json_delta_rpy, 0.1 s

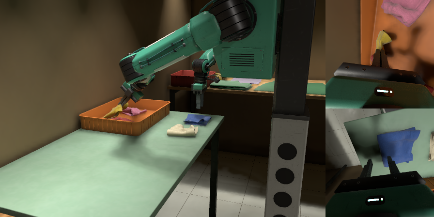R 321 -349 73, 0 0 -100, 0 100 0, 46. L 687 -159 94, 67 1 -74, -74 0 -67, 3. Base. Camera -103 1239 489, 36 -90 -26, -93 -37 -1

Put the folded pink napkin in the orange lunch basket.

{"left": {"position": {"x": -6.8, "y": 0.0, "z": -9.8}, "grip": 0.03}}
